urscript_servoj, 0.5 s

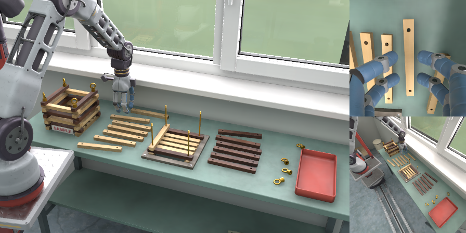R joints -69 37 103 0 41 -15, 511 525 783, 0 0 -100, 10 100 0, 26, tips 19 -21 146, 18 21 146, -18 21 146, -18 -21 146. Torso joints 296. Base. Camera 932 -828 1584, -13 85 -52, 99 16 0
servoj([-1.2114, 0.6379, 1.7929, -0.0004, 0.7105, -0.2639])
rq_move(203)
set_thumb([0.019, -0.021, 0.146])
set_index([0.018, 0.021, 0.146])
set_middle([-0.018, 0.021, 0.146])
set_ring([-0.018, -0.021, 0.146])
set_torso([0.296])
set_base([0.000, 0.000, 0.0000])

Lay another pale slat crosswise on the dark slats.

servoj([-1.2102, 0.6782, 1.7882, 0.0072, 0.6701, -0.2720])
rq_move(202)
set_thumb([0.019, -0.020, 0.146])
